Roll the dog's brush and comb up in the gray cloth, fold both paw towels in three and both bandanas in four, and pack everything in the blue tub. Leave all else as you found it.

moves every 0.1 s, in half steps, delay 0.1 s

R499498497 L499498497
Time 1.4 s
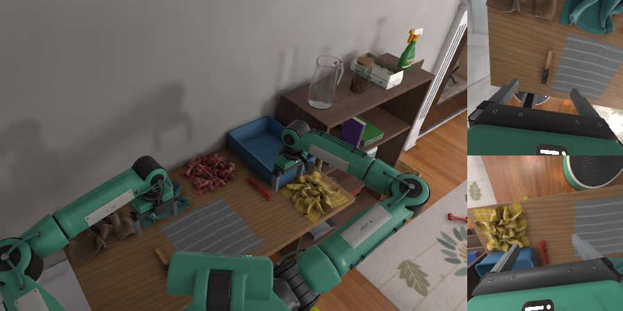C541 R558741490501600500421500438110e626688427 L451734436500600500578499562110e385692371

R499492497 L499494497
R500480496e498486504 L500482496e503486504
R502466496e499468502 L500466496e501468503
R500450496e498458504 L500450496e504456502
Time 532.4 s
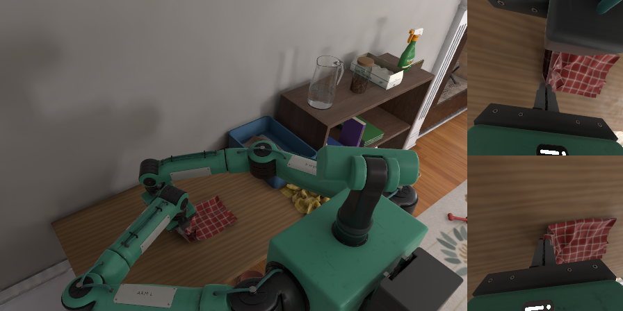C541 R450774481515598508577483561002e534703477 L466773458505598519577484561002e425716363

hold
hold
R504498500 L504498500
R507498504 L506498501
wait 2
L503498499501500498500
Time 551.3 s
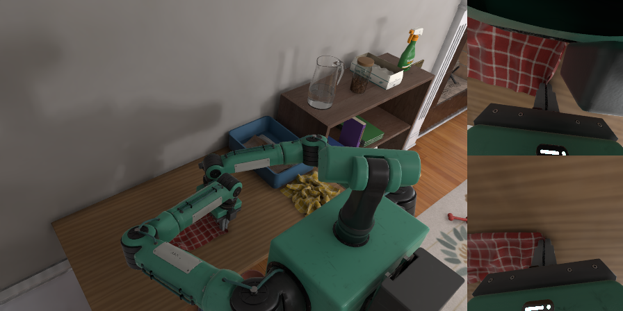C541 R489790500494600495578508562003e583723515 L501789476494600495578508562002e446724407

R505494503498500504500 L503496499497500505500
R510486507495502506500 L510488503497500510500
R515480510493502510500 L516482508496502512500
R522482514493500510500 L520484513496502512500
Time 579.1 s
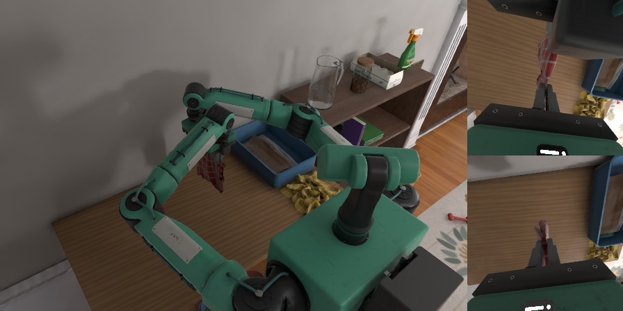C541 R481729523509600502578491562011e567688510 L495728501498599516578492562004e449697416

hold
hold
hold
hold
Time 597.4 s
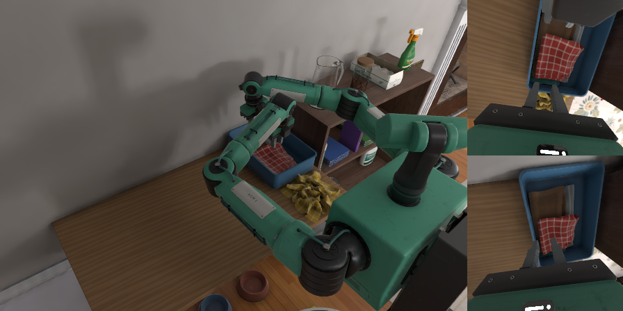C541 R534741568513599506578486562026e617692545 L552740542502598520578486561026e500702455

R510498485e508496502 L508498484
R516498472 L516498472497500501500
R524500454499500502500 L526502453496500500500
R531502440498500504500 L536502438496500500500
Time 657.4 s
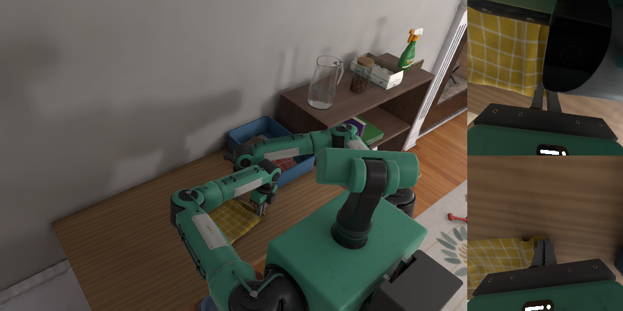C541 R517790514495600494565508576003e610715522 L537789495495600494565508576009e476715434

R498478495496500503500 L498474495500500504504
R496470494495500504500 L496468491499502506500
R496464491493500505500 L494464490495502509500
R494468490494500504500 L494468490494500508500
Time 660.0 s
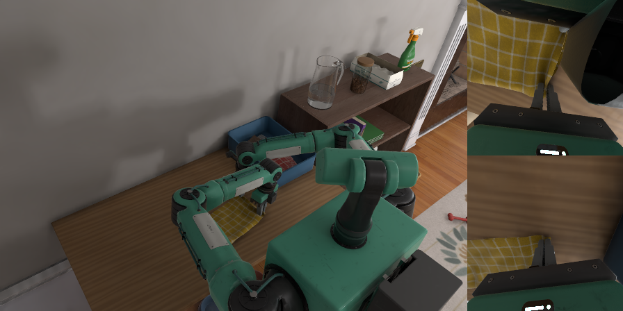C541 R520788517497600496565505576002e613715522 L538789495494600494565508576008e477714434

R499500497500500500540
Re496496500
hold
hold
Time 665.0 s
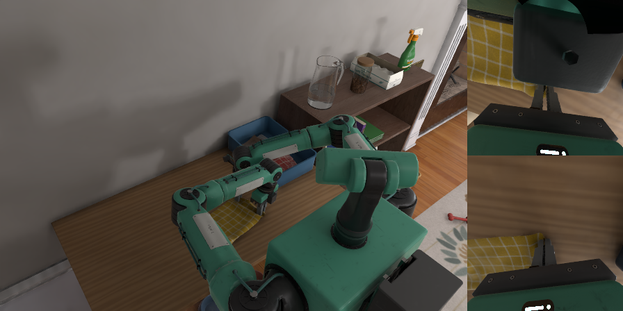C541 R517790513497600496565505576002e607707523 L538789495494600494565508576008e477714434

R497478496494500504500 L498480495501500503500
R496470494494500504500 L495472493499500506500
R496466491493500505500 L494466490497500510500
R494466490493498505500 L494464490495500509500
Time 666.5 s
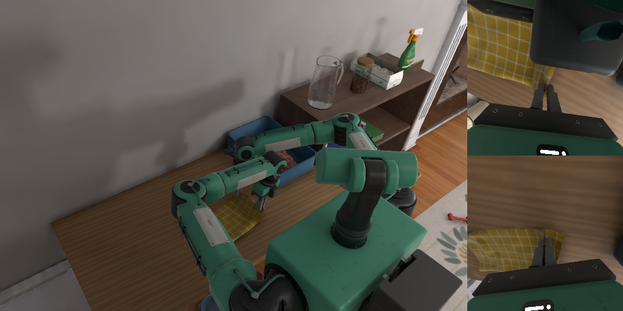C541 R516781511492599487564515575002e610705523 L536779493486599491564516575008e477708435

hold
hold
R500502500 L502504501
R503508504503500499500 L503510504501500498500
R504514505505500498500 L506520505502500496500
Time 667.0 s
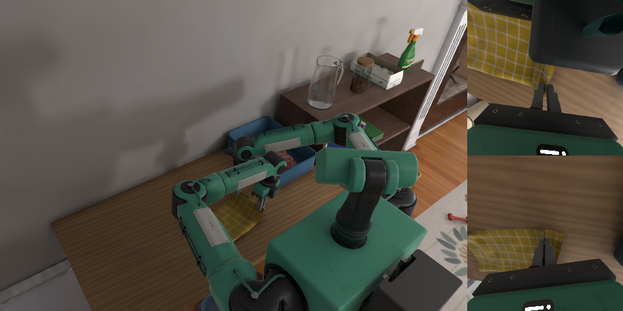C541 R516781511492599487564515575002e610705523 L536780494486599491564516575008e477708435

R504516506507500499500 L506524505503500495500
R504518505508502497500 L505524503503500495500
R503518504509502496500 L504522502503500495500
R502516501508500493500 L503520499505500496500e497510496
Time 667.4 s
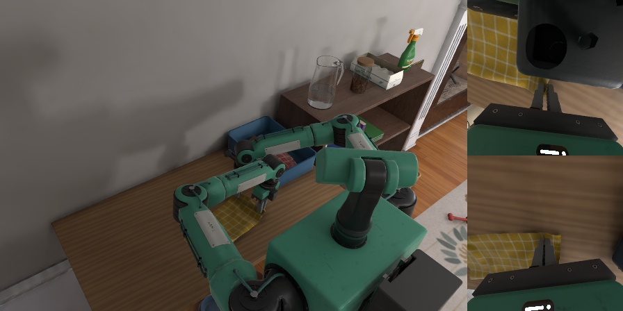C541 R517785513493599491565511575002e610706523 L537784495489599493564513575008e478712435

R502514501509500491500 L501516498505500496500
R503508499508500493500 L499510497503500495500
R501504498 L499506497
R501500498503500499500 L501502498501500498500
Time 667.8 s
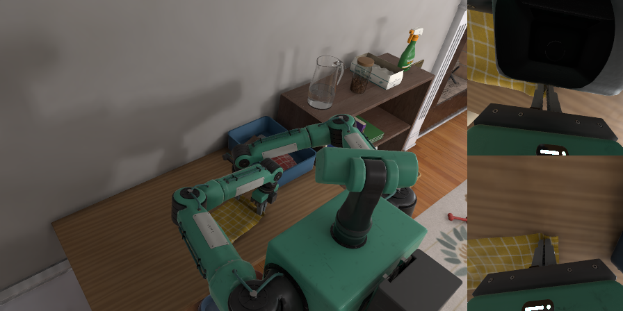C541 R517788513498600498565503576002e607706523 L537789495493600495565508576008e477714434

R501500498
hold
hold
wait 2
R499498497500500500538
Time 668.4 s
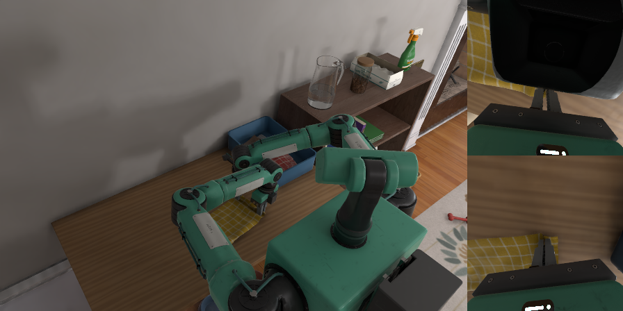C541 R517789514498600498565502576002e606706523 L538789495493600495565508576008e477714434

hold
hold
hold
hold
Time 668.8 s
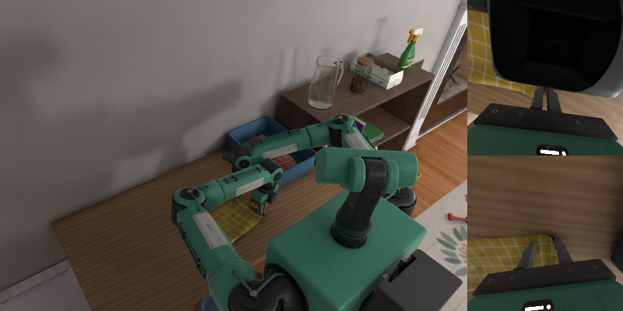C541 R517789513498600498565502576040e606706523 L538789495493600495565508576008e477714434

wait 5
R502500496
R503502495
R503506495
R502506496
R501506498e491494500
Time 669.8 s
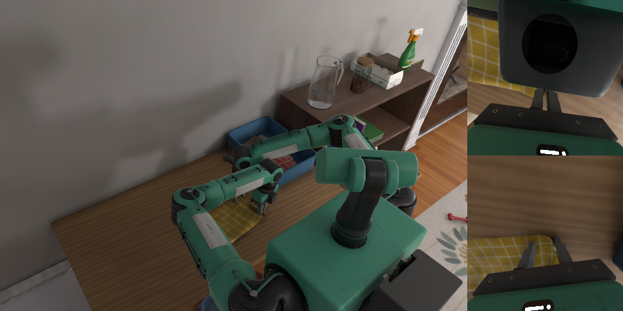C541 R518790513498600498565502576040e607707523 L538789495493600495565508576008e477714434

R499506497e488482501
R499508497
hold
R499506497
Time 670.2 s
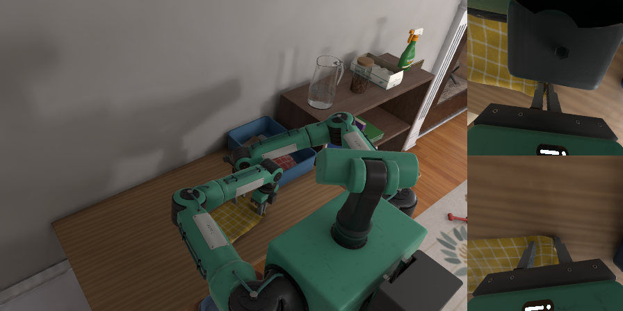C541 R518790513498600499565502576040e605704523 L538789495493600495565508576008e477714434

hold
R499504497500500500495
R498506495
R496504494499498502493 L499498497
R497504492e494500499
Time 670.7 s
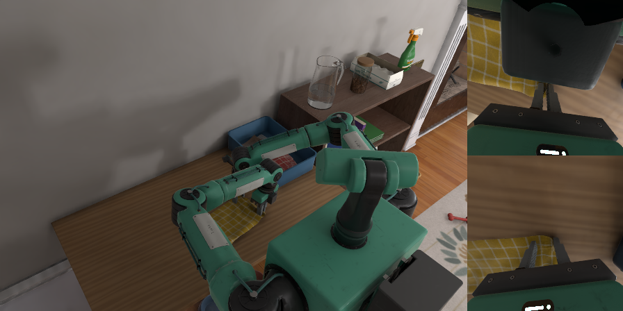C541 R518790513499600499566501575035e605704523 L538789495493600495565508576008e477714434

R497506492497500501495
R496506491e485492499
R497506492500500500497
R497504492e485488499
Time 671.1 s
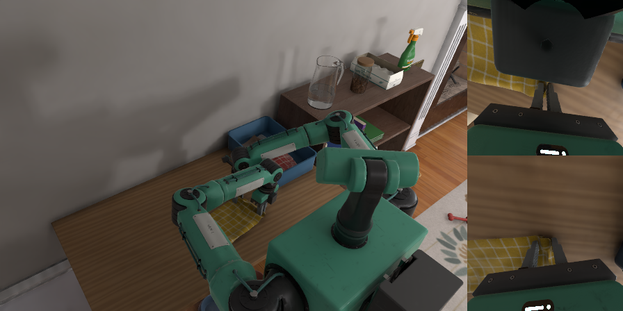C541 R517790512499600499565502576026e604702523 L538789495493600495565508576008e477714434

R497504492499500502496
R496504491e489492499
R497506492498500499497
R496506491e487490498
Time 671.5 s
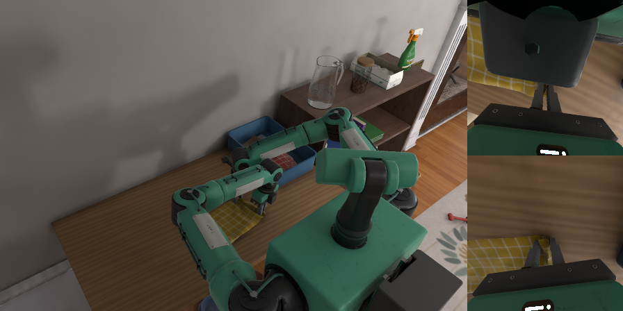C541 R516790512498600499565502576019e602699522 L538789495493600495565508576008e477714434

R497504492500500500496
R497504492e489494499
R497506492499500502496
R497506492e489496499
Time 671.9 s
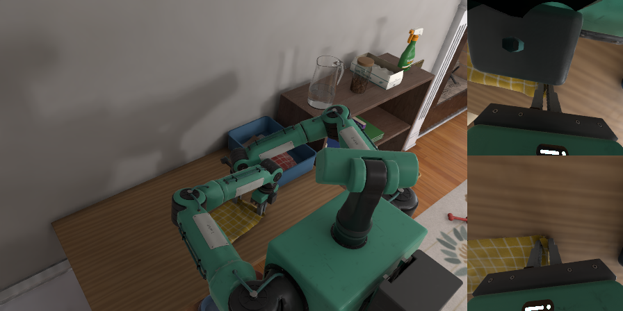C541 R516790511498600499565502576012e600697522 L538789495493600495565508576008e477714434

R497506492498500499497
R497504492
R496504491500500500497e492500498
R496506491e486492497
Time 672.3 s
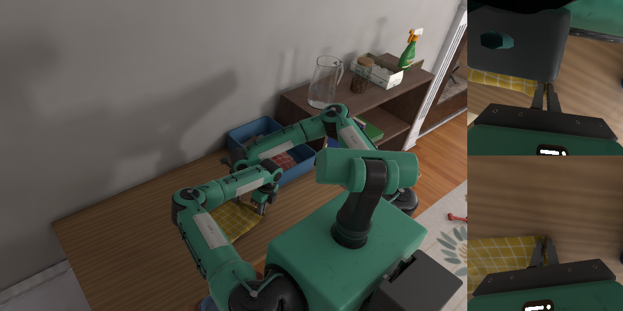C541 R515790510499600499565502576003e599695522 L538789495493600495565508576008e477714434

R496506491500498500497
hold
R500506496498500499500
R500504496498500499504
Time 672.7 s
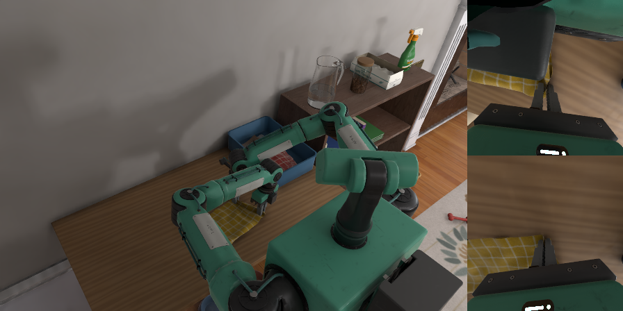C541 R515790510498600499565502576003e597693522 L538789495493600495565508576008e477714434

hold
R500506496
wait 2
R502504496 L499498497501500498500
R502502496497500501500 L499496497
R500496496495500502500 L499492497502500496500
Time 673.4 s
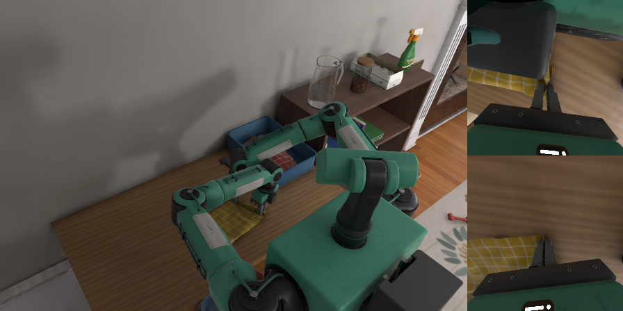C541 R515790510499600498565502576003e597693522 L538789495494600495565508576008e476714434

R500488496494500504500 L499486497
R498478495495500506500 L498480495499500502500
R496470491495500506500e513492502 L497472492497500505500
R494466490493500505500e504486500 L496466491497500510500
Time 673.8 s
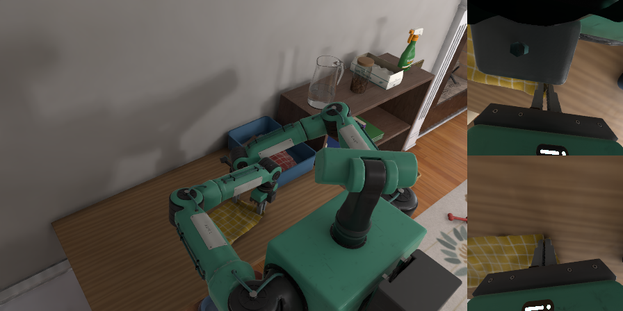C541 R514788509496600494565507576003e600693522 L537787495494600496565507576008e475713434

R494466490491500504500e504488500 L491464491497500510500
R496472491e506502501 L494472490496502507500
R495478493496500503500e506498501 L494478495497500505500
R498490495e500500500 L498492495
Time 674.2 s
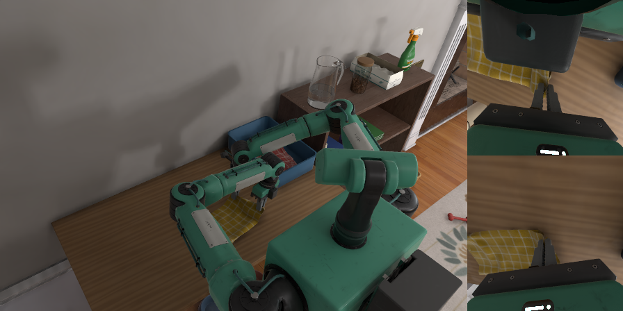C541 R513782508493599489565513575003e602691522 L536780494489599493565512575008e476709435

hold
L499498497
hold
R498498495 L497496496
R496492491 L496490491
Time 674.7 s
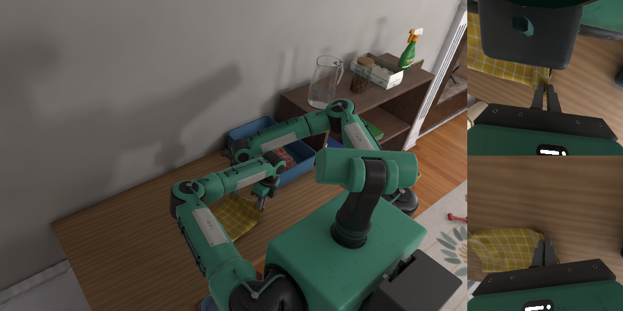C541 R513781508492599488565514575003e603690522 L536779493487599493564514575008e476708435

R491486486 L488482485
R481478479 L479472476
R475474474501500498500 L472466467501502498500
R473474470 L467464463e454474476
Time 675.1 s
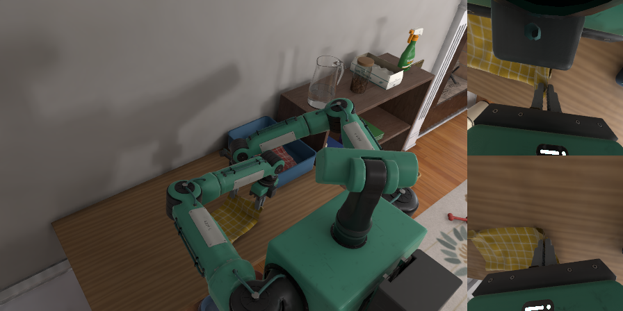C541 R511778506492599489565514575003e601689522 L534776491487599493564514575008e472706433

R472474467504500497500 L466466462503500499500
R472476467506500496500 L466470462505498496500
R472476467508500493500 L466474460508500493500
R471480465510500489500e442474481 L464476461510500489500
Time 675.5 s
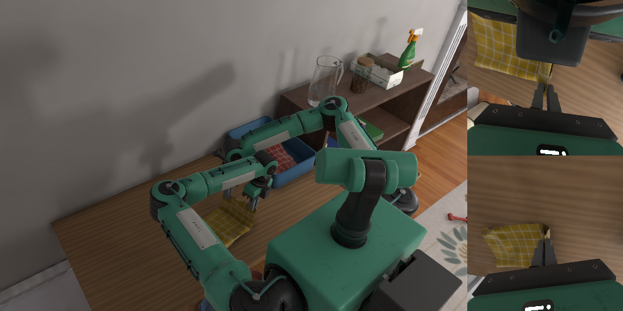C541 R505773499494599491565511575003e594686520 L527769483489599496565510575008e462701427

R469480464513500489500 L465478459511500488500
R469482464513500489500 L463480458513500489500
R471486465513500489500 L465484459513500489500
R471492465514500489500 L466492460513500489500
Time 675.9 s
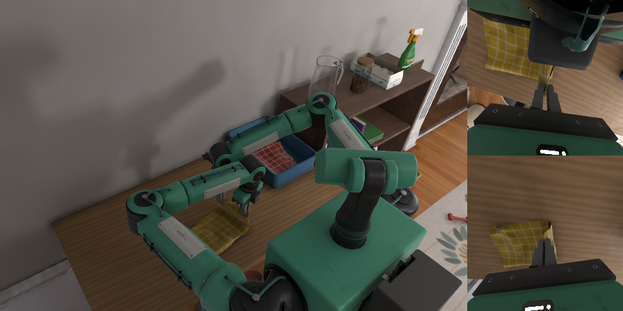C541 R500770493501600498565501576003e581681516 L520765476496600503565500576008e448701416

R471498465515500488500 L466498460513500489500
R471502465514500487500 L465504459513500489500e450514431
R471506465514500487500 L464508461513500489500e452514428
R471510465514500489500 L465512459514500487500e452518419
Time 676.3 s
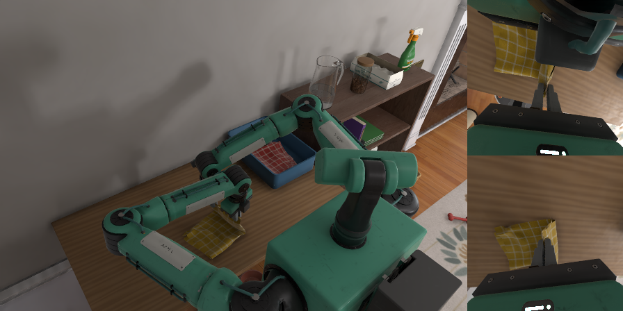C541 R493769485511599509565486575003e568679509 L512764467505599514565486575008e437703402

R473512466514500489500 L468516461513500489500
R480510474511498492500 L476514472509500491500
R489508486507498495500 L487510482505500494500
R497502496 L495504493
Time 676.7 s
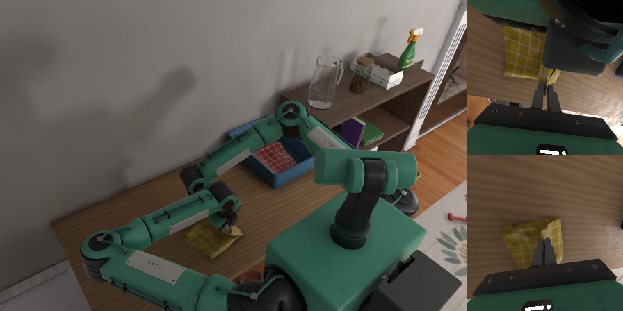C541 R487771478518597519563474573003e555680500 L505767459513596523563474573008e429707386

hold
hold
R503498499 L503498499
hold
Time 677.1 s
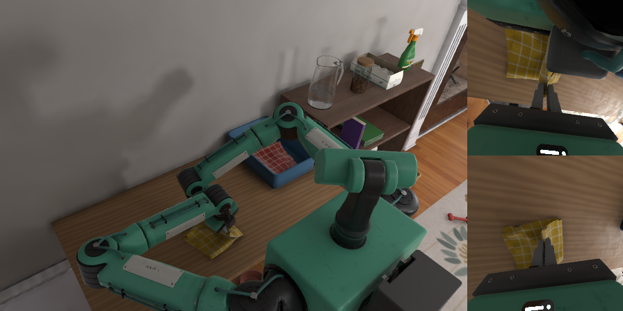C541 R486772478519596520562473573003e554680499 L504768459514596524563473573008e428708384

hold
L504498500
R504498502 L506498501
hold
hold
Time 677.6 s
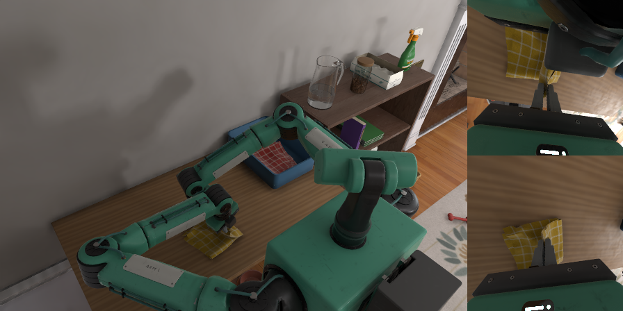C541 R486772478519596520562473573003e554680499 L504768459514596524563473573008e428708384

hold
R498502495501502498500 L497502496503500499500
R496506491504502497500 L494508490504500497500
R491512486507500495500e470508476 L487516482505500494500
R486516484508500493500e465508468 L483520480508500493500
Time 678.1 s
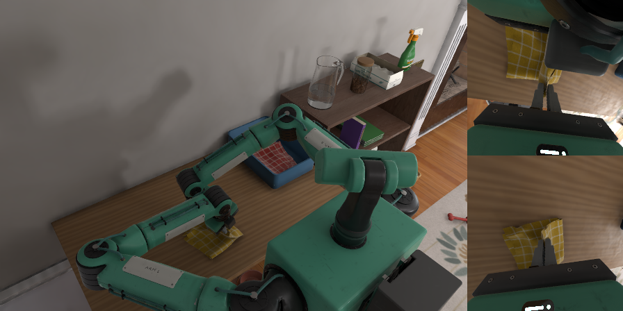C541 R485773477520596521563471573003e552681498 L504769458515596525563471572008e427709382

R485518481508500493500 L482524477508500493500
R487520482508500493500 L481524479508500493500
R488520485508500493500 L485526481508500493500
R489522486507500495500 L487526482508500493500
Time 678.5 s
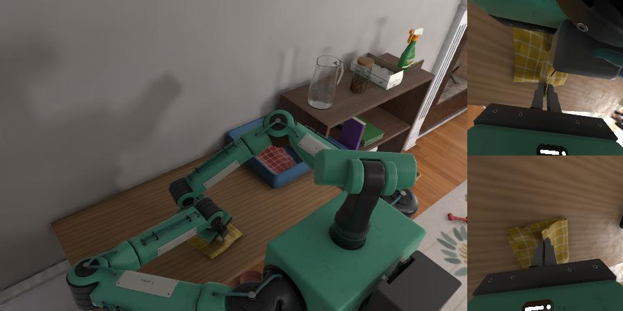C541 R482776474524594526561465571003e545683491 L500773454519593530561465571008e424713371

R489522486507500495500 L487528482505500494500
R489524486507500495500e474540476 L488530485505500494500
R489524486507500495500e479552480 L489532486507498495500
R492524489507500495500 L489532486507500495500
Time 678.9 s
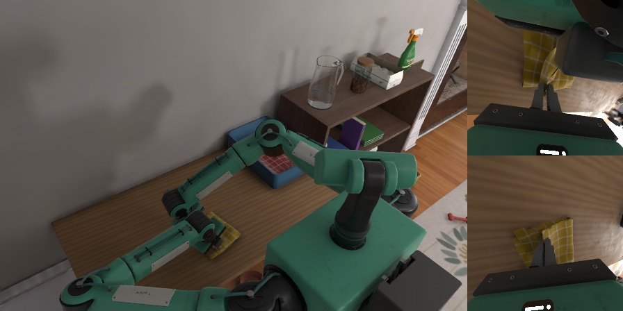C541 R479782471529590531559457569003e539689486 L496780450525590535559457568008e423717361

R496520491506500496500 L492524489505500496500
R498512495 L496514494504500497500
L502504496
R504500502500500500500
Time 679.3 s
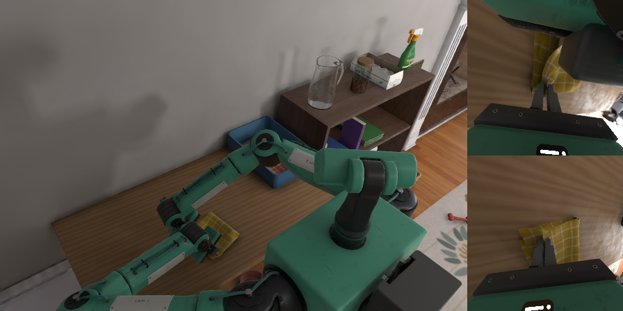C541 R477786469532588535558453567003e536695482 L494785448527588539558453567008e423720355

hold
R503498499
hold
R503498499500500500517 L502498501500500500514
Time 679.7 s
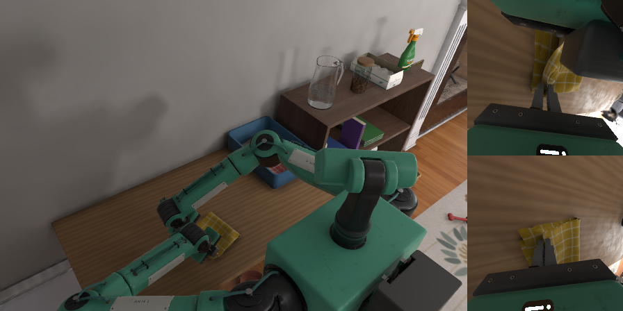C541 R477787469532588535558453567003e536695482 L494786447527588539558452567008e423720354

R503498499
hold
hold
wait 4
R498498495496500503500 L498500495495500504500
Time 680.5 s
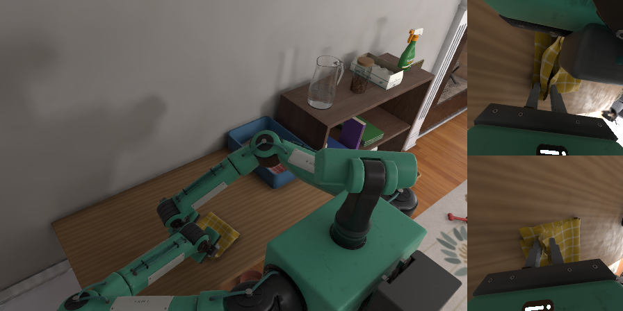C541 R477787469532588535558453567020e536695482 L494786448528588539558452567022e423720354

R494498490492500507500 L494500490491500509500
R489500483486500513500 L490500484485500512500e498482521
R484502478483498516500 L486502479481500515500e498476526
R481502475483498516500 L484502478482500518500e498482521
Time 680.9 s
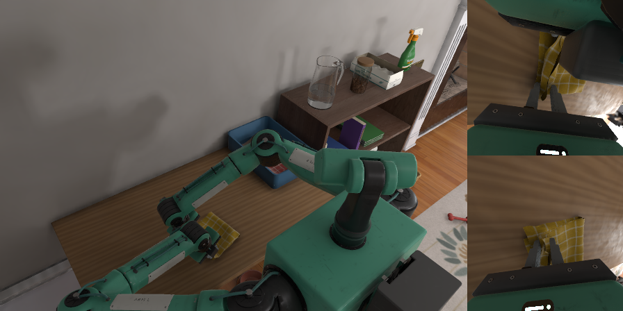C541 R476787467528591530560459569020e538696484 L492786446523591533560460569022e423718357

R480500474484500514500 L482502477483500516500e500486518
R478500473485500512500 L482502477485500512500
R480500474486500513500 L483498480487500511500
R481498475487500511500 L485498481487500511500
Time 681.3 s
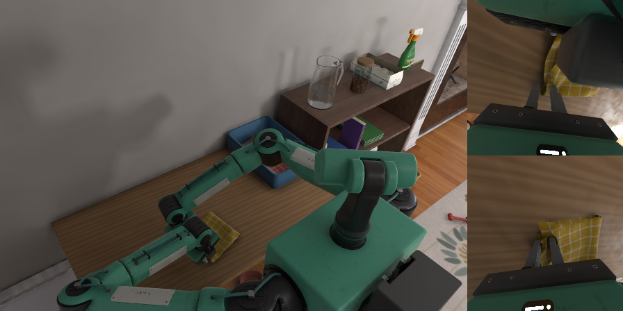C541 R471787462518597518563474574020e539697486 L488787441513597522563475573022e422715360

R484492478488500510500 L489494483487500511500
R486476484490500511500e504490506 L491478486490500511500
R493460492491500509508 L498462490491500509507e500474518
R502450501492500507500 L505450498492500507500
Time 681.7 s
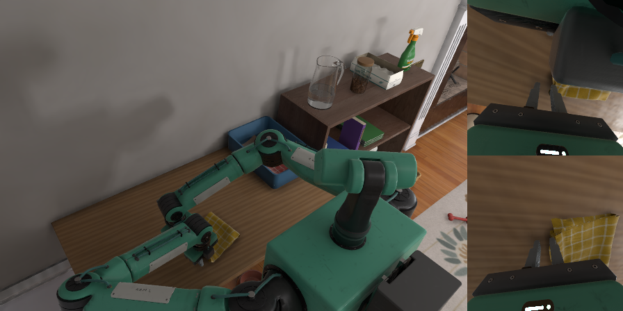C541 R467786457511599510564485575020e540698487 L485785438506599513565486575022e422712362

R514444512492500507519 L513444509492500507511
R527446527494500508500 L525446522492500507500
R535444541495500506500 L533444533495500506500
R540450545493500505500 L537450537495500506500
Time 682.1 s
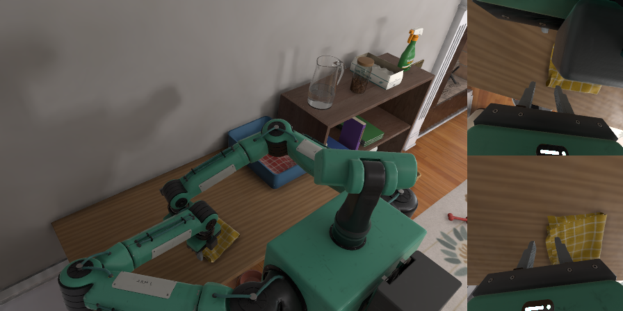C541 R469775459505600505565493576041e546691494 L487774439501600508565494576040e423706370

R541456543493500505500 L536456539493500505500
R541462543493500505500 L538464540492500507500e529476575
R542468544493500505500 L540470541494500508500e533478576
R535478536494500504500 L535480532495500504500e527484557
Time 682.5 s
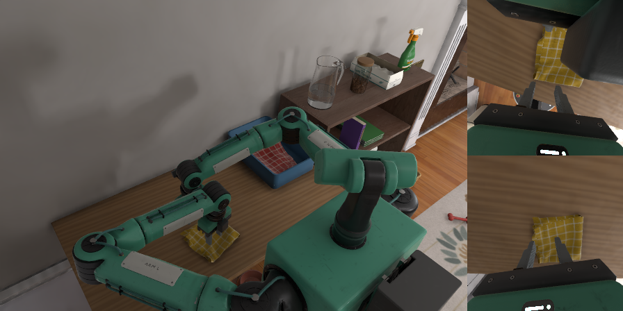C541 R477766469501600500565499576041e559687504 L495765448497600503565500576040e428701385

R524486524496500503500 L525486522496500503500
R509494509 L512494508
hold
R501500498
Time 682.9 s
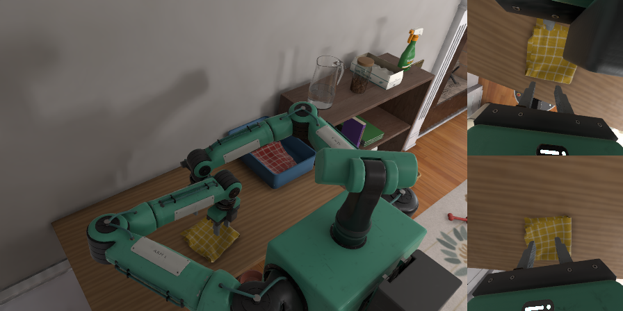C541 R482763475499600496565503576041e566686509 L500762453494600500565504576040e432698394

hold
hold
hold
R512504508500502500500 L510506512
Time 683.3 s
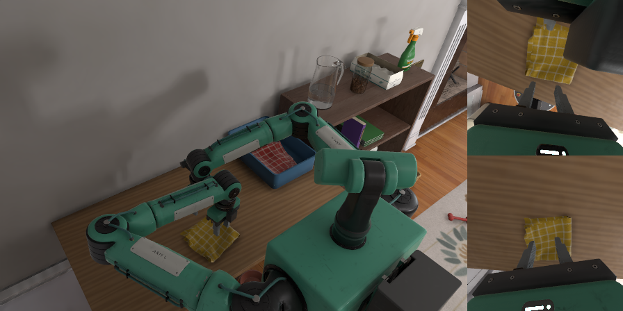C541 R481763475499600497565503576041e566686509 L500762453494600500565504576040e432698394

R521514520499502502500e519506512 L521514524500502500500
R534526535499504502500e533512519 L534526540497504501500
R542532544498504504500e546516524 L541532548497504501500
R542538542498506504500 L541536548499506502500
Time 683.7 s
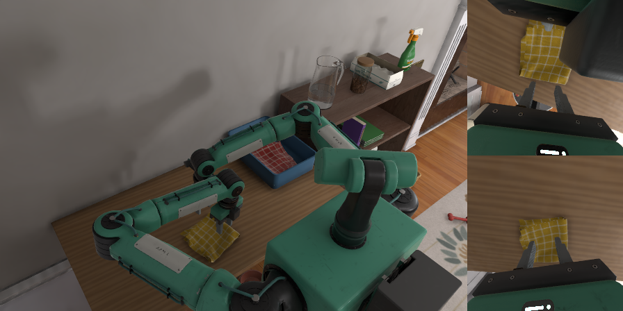C541 R485766479498600496566504575041e570687511 L503765458494600499566504575040e436700400

R535536536499506502504 L535536541499506502504
R526536524499506502500 L526536529497506501500
R517538515499504502500 L516538517
R508538506499504502500 L509538509500502500500
